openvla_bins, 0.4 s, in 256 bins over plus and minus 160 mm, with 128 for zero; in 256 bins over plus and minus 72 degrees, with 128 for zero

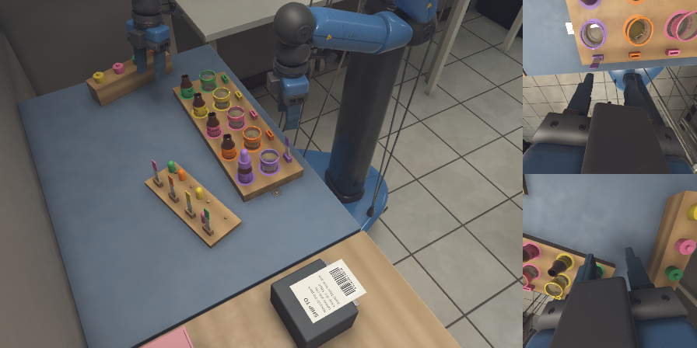R -281 -262 1078, -10 76 64, -86 -39 33, 48. L 59 -132 946, 0 63 77, -24 -75 62, 51. Base. Camera 792, 0 -63 -77

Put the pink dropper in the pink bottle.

70 97 160 139 134 124 130 128 128 128 128 128 128 139 128 128 128
